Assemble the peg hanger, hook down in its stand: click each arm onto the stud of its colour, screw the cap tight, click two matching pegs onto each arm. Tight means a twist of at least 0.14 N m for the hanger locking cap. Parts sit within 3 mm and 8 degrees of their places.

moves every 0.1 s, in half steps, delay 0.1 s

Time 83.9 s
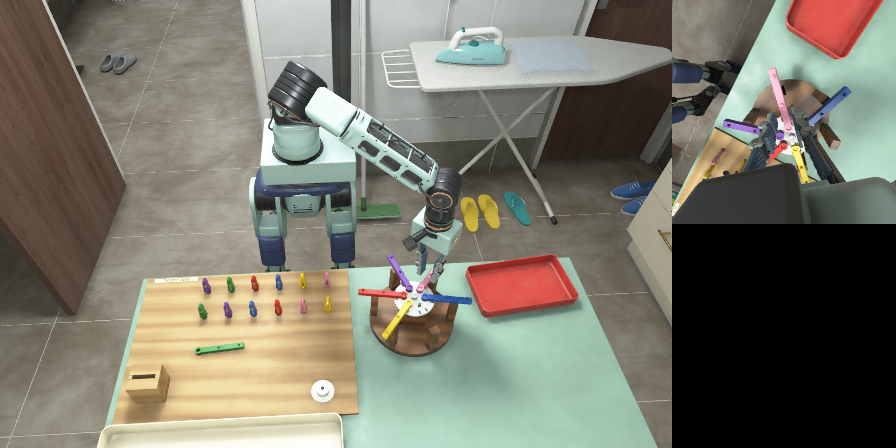C547 R551744437501600502578501438026e479636465

R402462475500516502500e431462530
R386490473500520500500
R376504470500522500500
R376508470500520502500
R378510470500520502500
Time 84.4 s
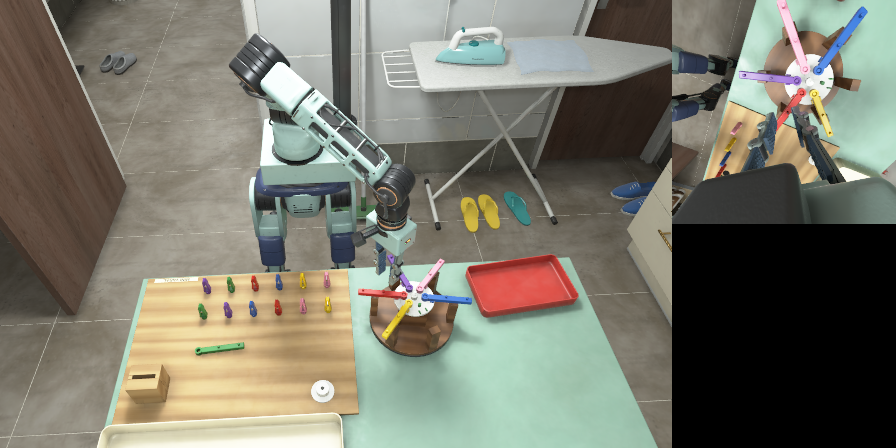C547 R522738430501600501567500425029e461627473

R377514468500520502500
R380518470500520502500e443502515
R380522470500520502500
R380526470500520502500
R380528472498520502500
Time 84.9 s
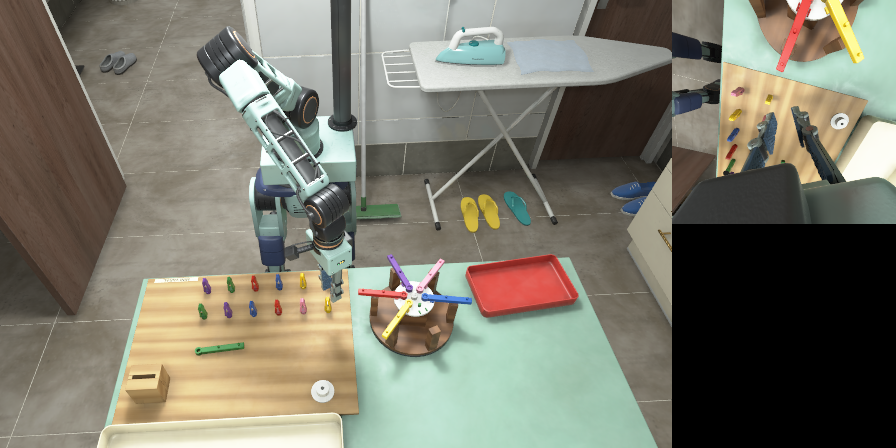C547 R486743421500600502550501413029e442626480

R380530472498520502500
R382532470498520500500
R382532470500520500500
R380532470500520502500e450532500
R382530472498520502500e452534500
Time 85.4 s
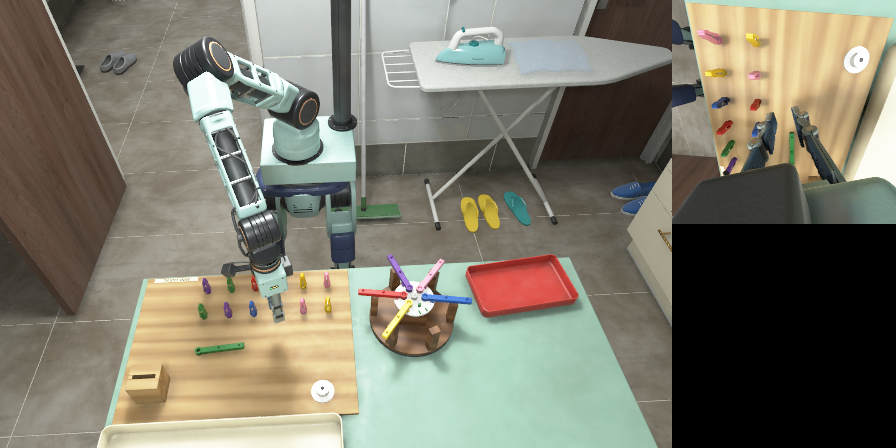C547 R456751413501600501534501406029e431630480

R380532472498520502500
R382532472498520502500
R388536473498520502500
R407544477498516500500
R434552484498510500500
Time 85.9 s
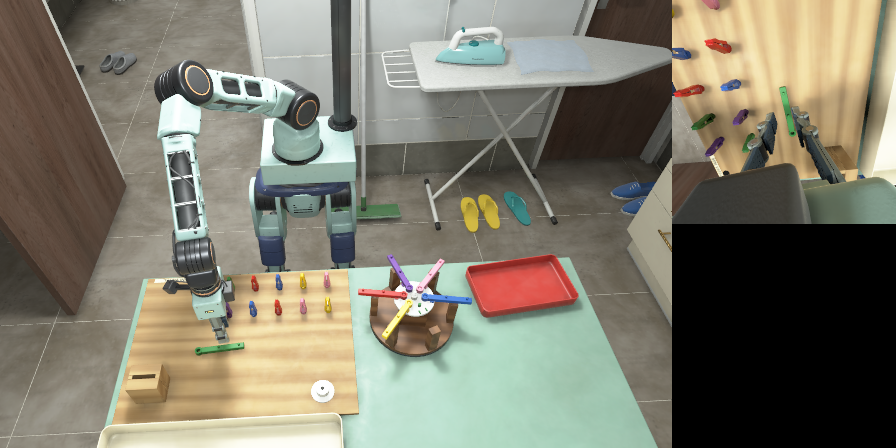C547 R425760406500600501516501401029e419641479

R465548490498506502500
R491532495
R502516500
hold
hold
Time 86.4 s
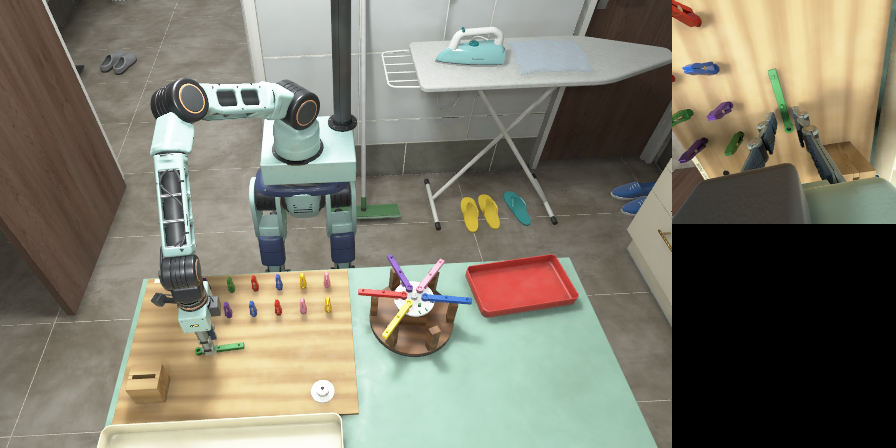C547 R418770404500600500512500401029e415649476

hold
hold
hold
R502522500
R502542500500498498471
R502534500
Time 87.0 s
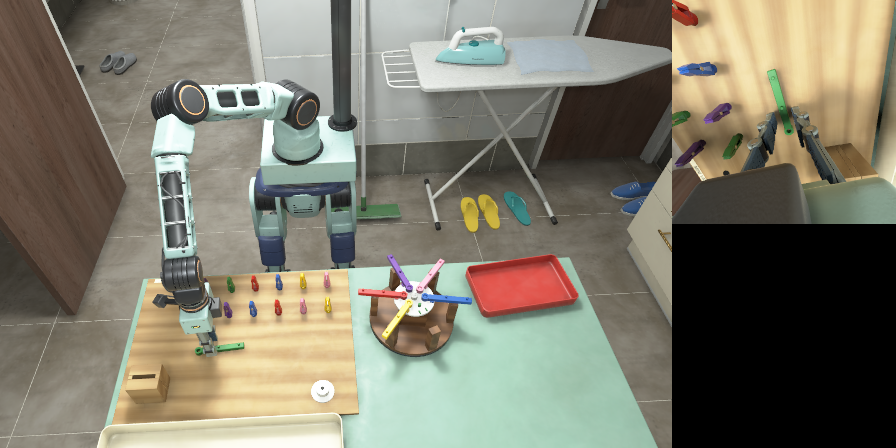C547 R419774404500600500513500401029e415652475

hold
hold
hold
hold
R500494500
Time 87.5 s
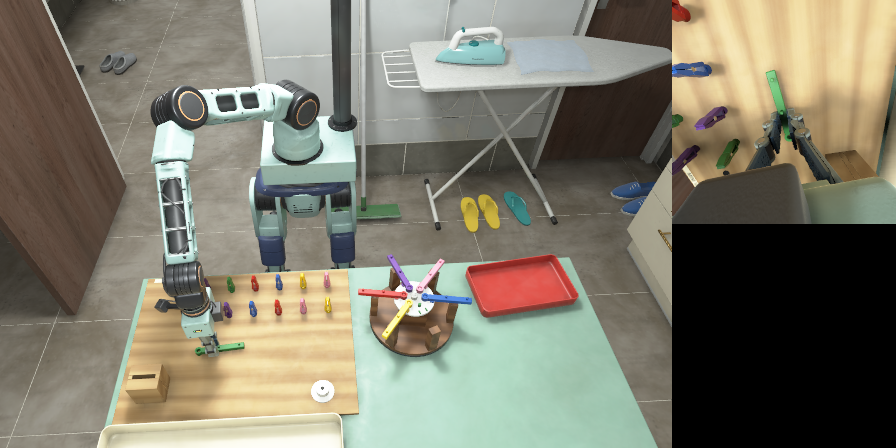C547 R419775404500600500513500401013e414653475

R500470500
R500440500e500470520
R506406499500502500500e507454527
R516390502502506500500e518442530
R553404504502516500500e535440520
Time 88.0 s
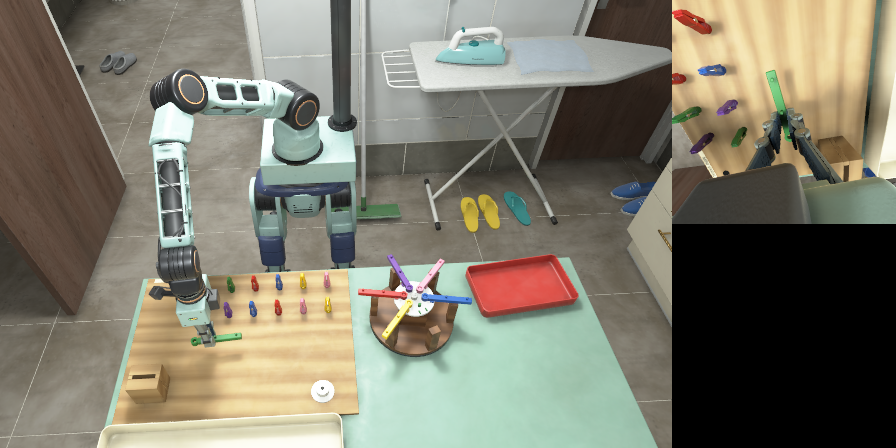C547 R420756404500600500511500401013e417642481

R591434503502526500500
R615458505502532500500
R623470506502534500500
R624476508500534498500
R625476506500536498500
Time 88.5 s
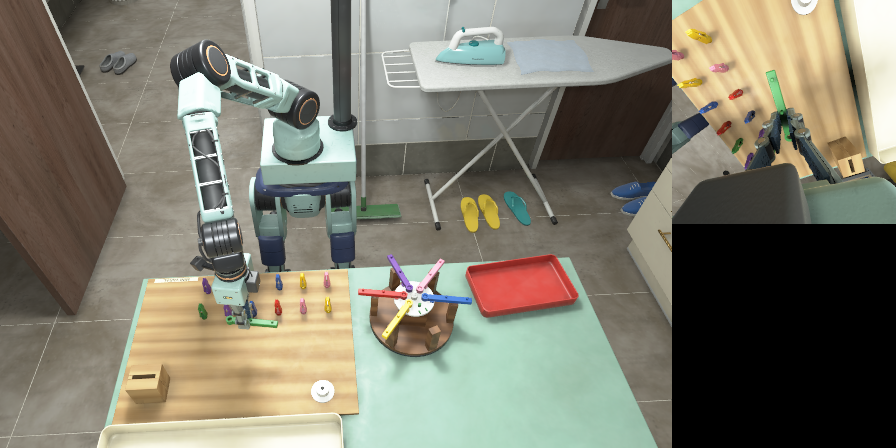C547 R450744406500600500482500402013e433630480

R623476506500536498500
R622476506500534500500e559484489
R623476506500534500500
R625476505500536498500
R626480507500536498500
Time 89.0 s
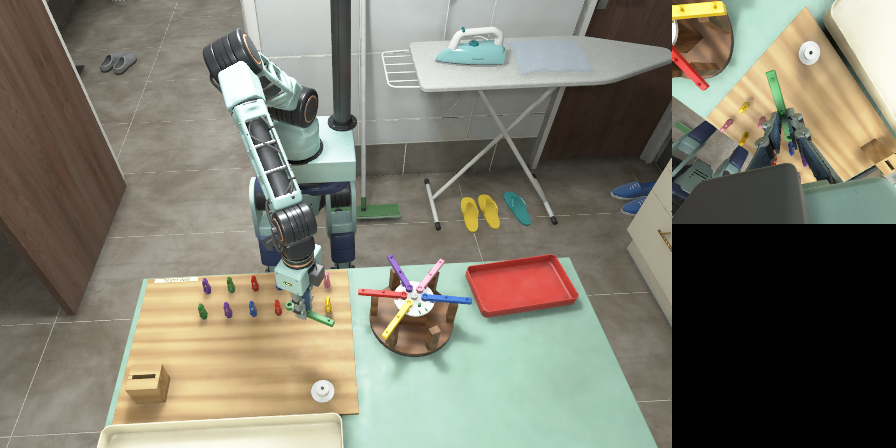C547 R484738407499600500450500413013e451625477

R626482507500536498500
R623486506500536498500
R625486505500536498500
R628490507500536500500
R628494507500536498500e570522482
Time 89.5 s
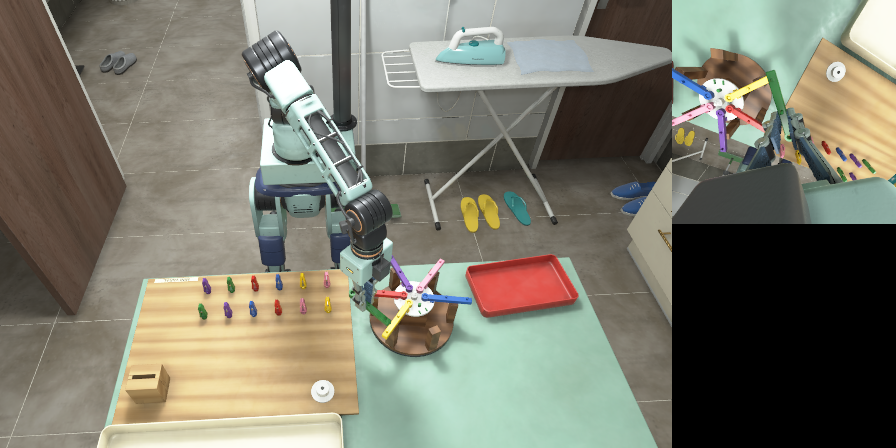C547 R515734409500600500426500432013e467625474

R628498507500536498500e570528482
R619502504500534498500e573530483
R603518504498530498500e567532484
R575534503498522498500
R540544501498512498500
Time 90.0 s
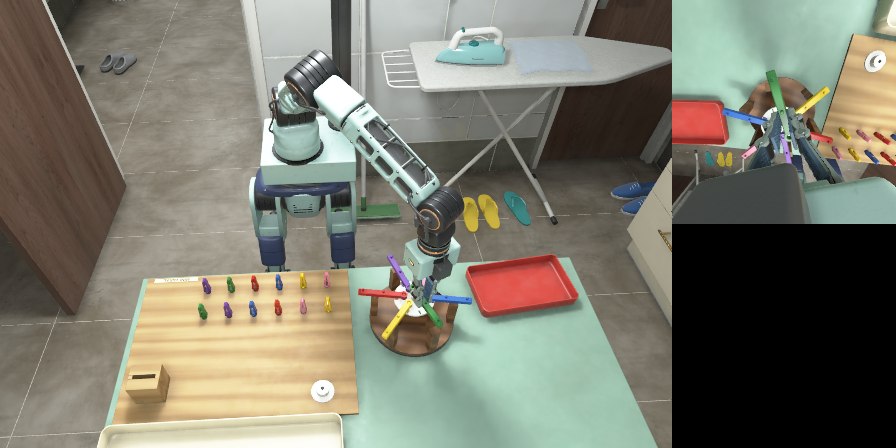C547 R546736411500600500409500458013e487633469

R512542501
R498528500
hold
hold
hold
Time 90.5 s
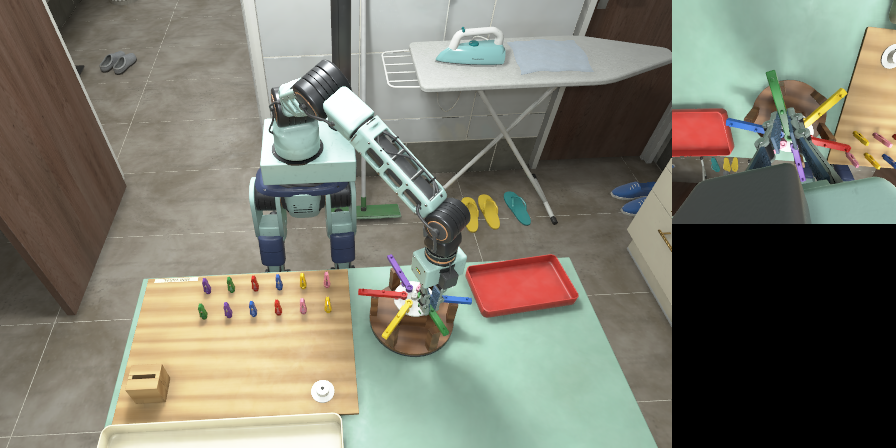C547 R549743411500600500408500461013e491637467

R502520502500500502500
R502538504
R502536502500500502500
R500524500
R498518500
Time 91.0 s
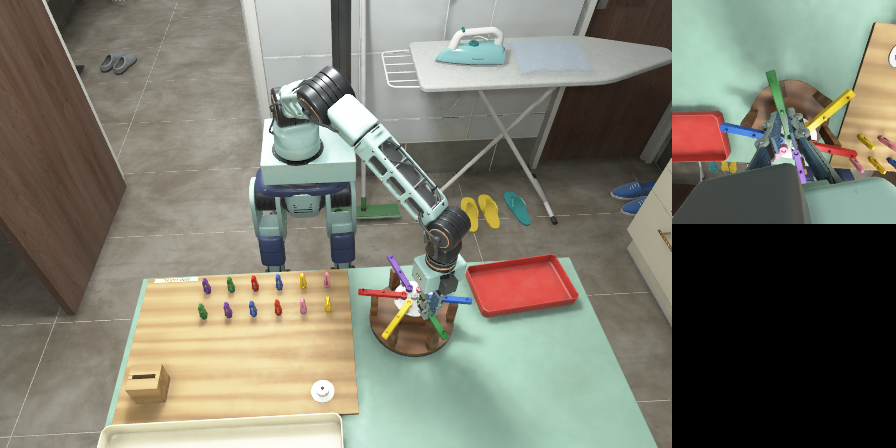C547 R549750411499600500408499461013e493640465

R500518500
R500522500
R500524500
R500528500
R500534502
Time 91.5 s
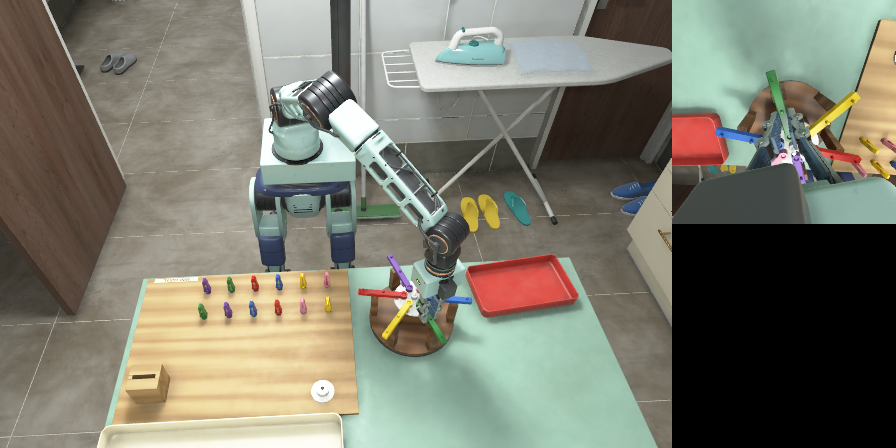C547 R549753411499600500408499461013e493642464

R500536502
R500532502
R500512502
R500492502
R500488502
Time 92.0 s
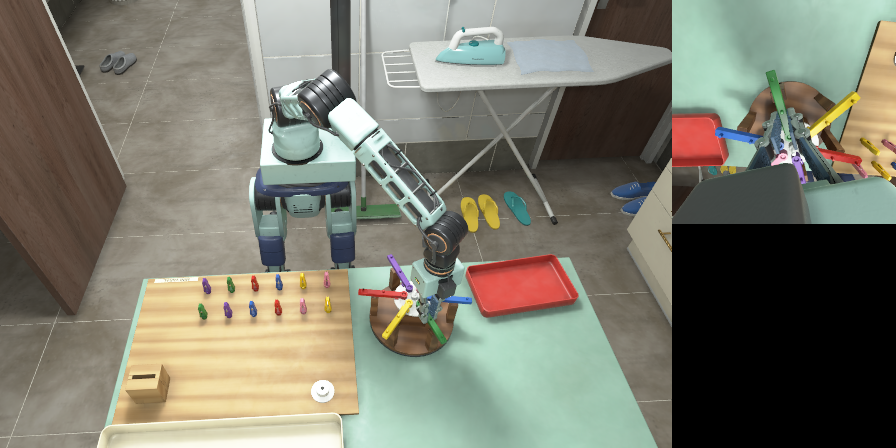C547 R549753411499600499408499461013e493641465

hold
hold
hold
R502504502
R502510502502502500513
hold
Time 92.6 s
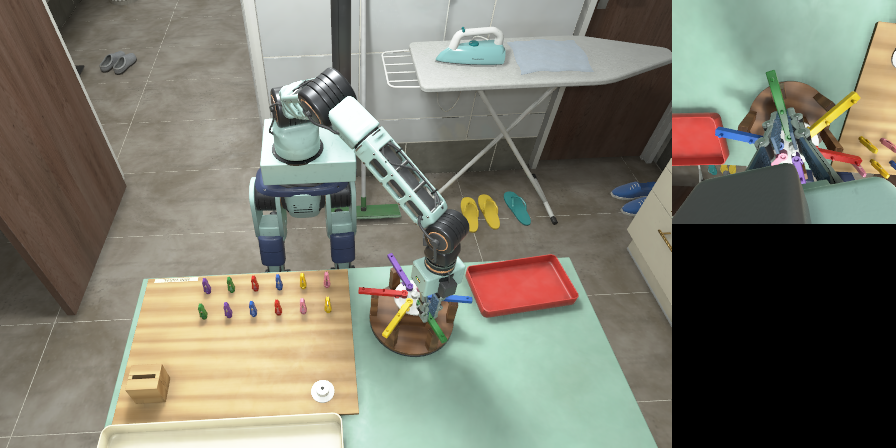C547 R549752411499600499408499461013e493641465

R500504500
hold
R498496500
R500472500
R496446496500498500520
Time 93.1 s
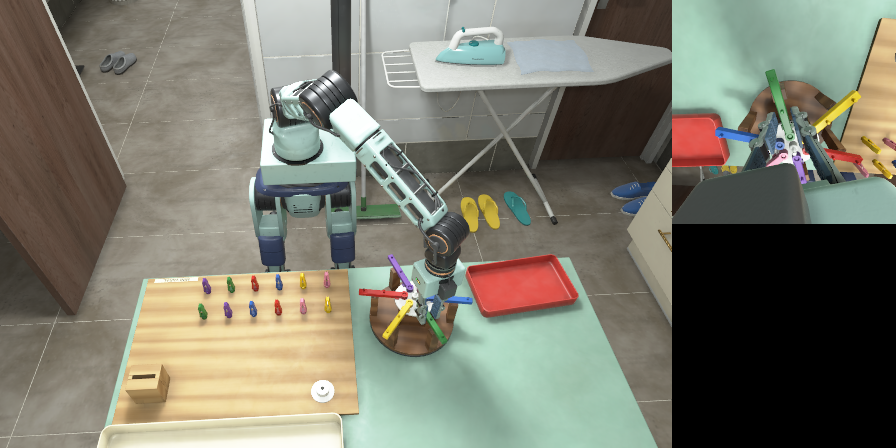C547 R549753411499600500408499462026e493641465

R478430486500496500500
R455430473500492500500
R425460458502486500500e449488494
R405496449502482500500e441506481
R395512442502480500500e441514479
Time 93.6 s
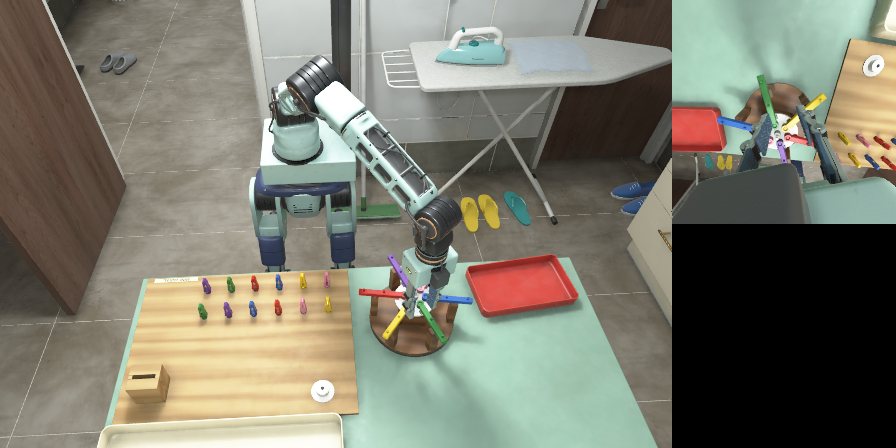C547 R540737406499600500410499456046e486635467

R395516444500480500500e443518478
R397522446500482500500
R399532443500482500500
R403548447500482500500
R410560450500482500500
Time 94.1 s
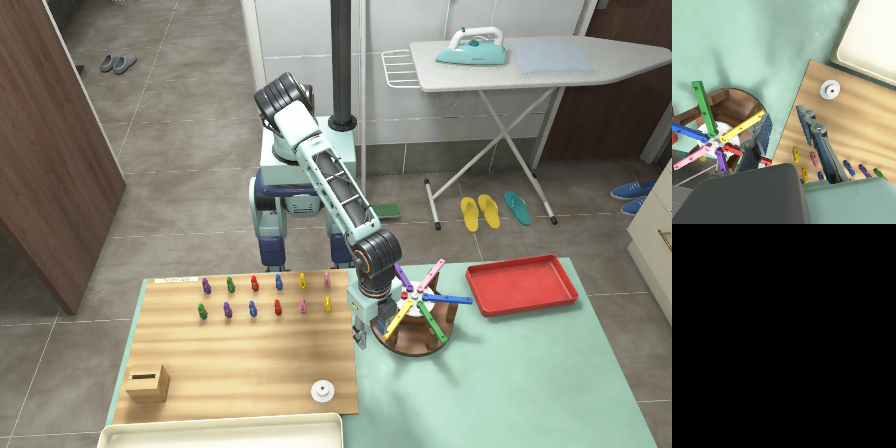C547 R509744389500600501421501439046e468643459

R412566452500484502500
R420570457498486502500
R436572465498488500500
R455568475498490500500
R479552488
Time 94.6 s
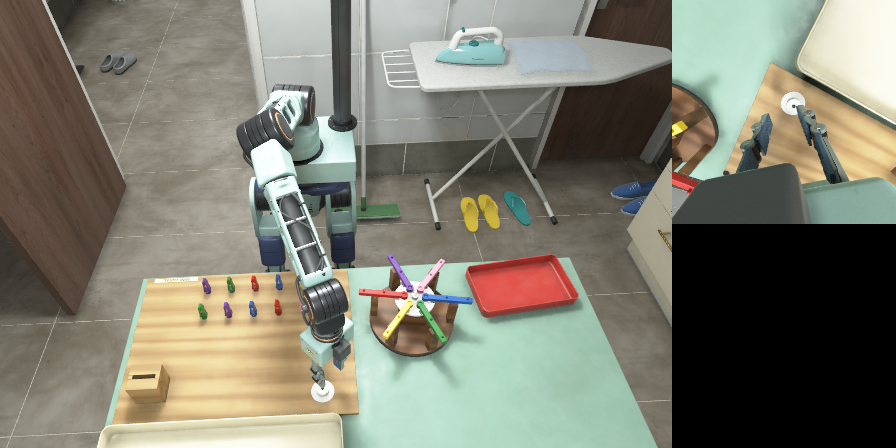C547 R488763378500600502430501428046e460659452

R494534497
R500516500
hold
hold
R500500500
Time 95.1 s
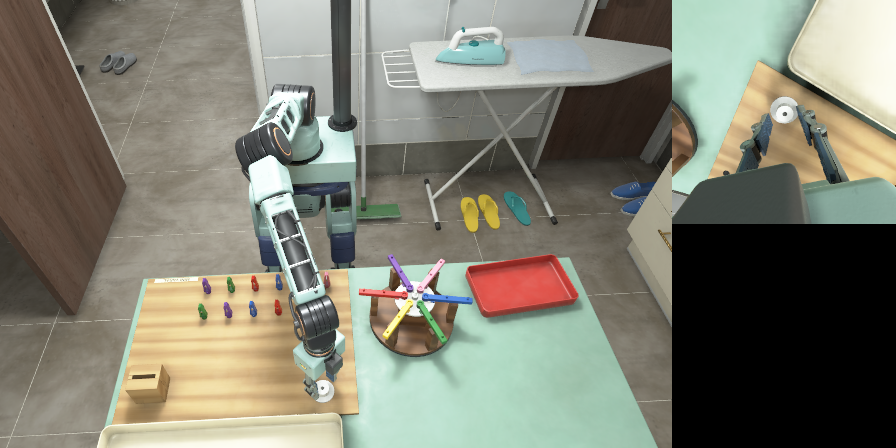C547 R487769377500600501431500427046e460661451

R500504500
R500516498
R500526496498500498460
R500522498498500498460
R498506500500500500460
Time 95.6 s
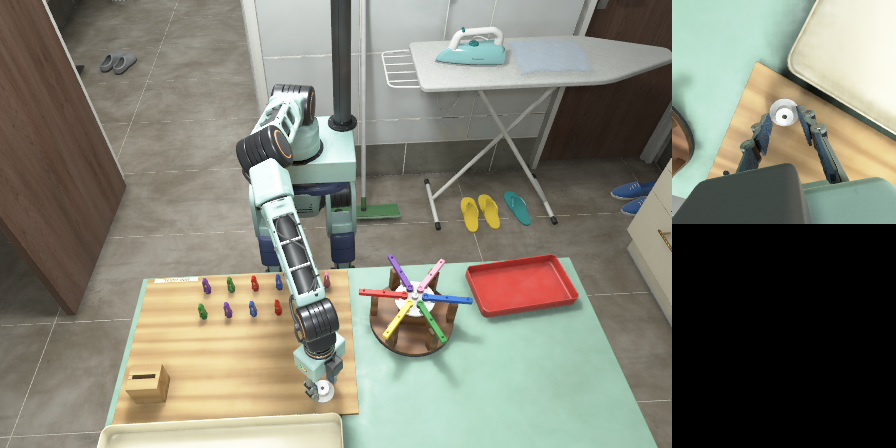C547 R487772377500600500431500427046e460663451

R500498500500500500462
hold
hold
R500496500
R500472500
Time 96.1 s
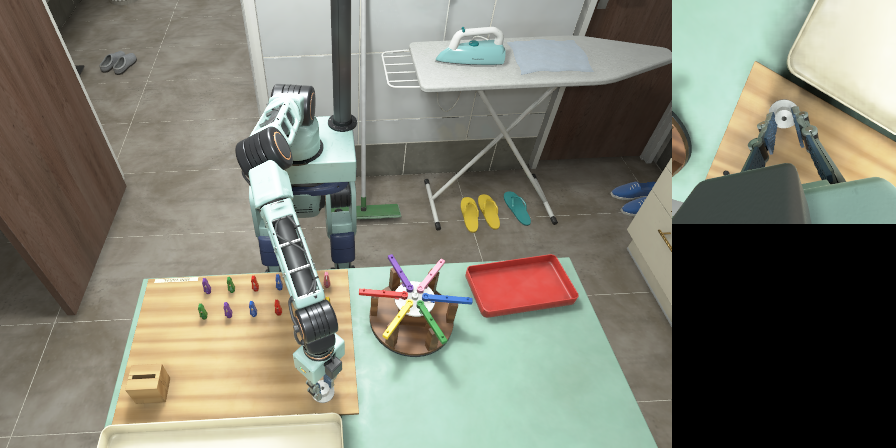C547 R487773377500600500431500427028e460663450

R502444502500496500500
R518420516500474500500e490452519
R536412534502450500500
R549420543500436500500
R554434548502428502500
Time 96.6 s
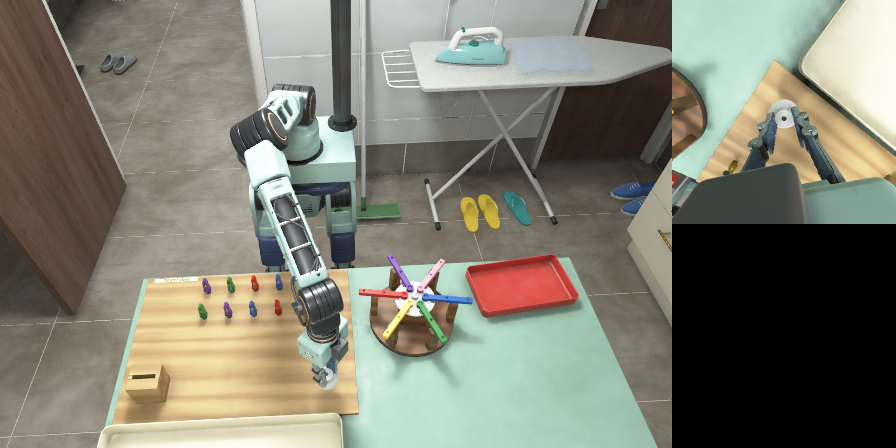C547 R491758380501600499446500416028e459653455

R558442550502424502500
R558446548502424500500
R558452550502422500500
R554462548502424500500
R556470548500424500500e497484510
